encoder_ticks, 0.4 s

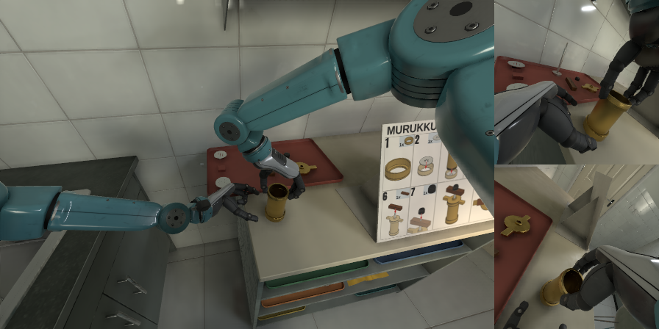R joints 132 6 -132 90 122 -94 172, 477 -150 102, 0 1 -100, -34 -94 -1, 49, tips 16 14 124, 23 79 125, 6 78 125. L joints 98 23 -123 100 130 19 31, 494 -91 38, -23 -88 -42, -97 26 -1, 50, tips 15 -2 125, 15 -91 125, 6 -44 74. Torso joints 233. Base. Head -10 40. Camera 183 -15 456, 75 -13 -64, -17 -98 0
3555,2113,542,3067,3440,979,4000,49,16,14,124,23,79,125,6,78,125,3164,2312,654,3187,3531,2265,2397,50,15,-2,125,15,-91,125,6,-44,74,233,0,0,2048,1934,2503

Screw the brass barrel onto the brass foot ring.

3569,2199,621,3274,3168,1014,3808,34,17,47,116,22,60,121,6,63,121,3169,2313,652,3192,3535,2267,2395,50,15,-2,125,15,-91,125,6,-44,74,231,0,0,2048,1934,2504
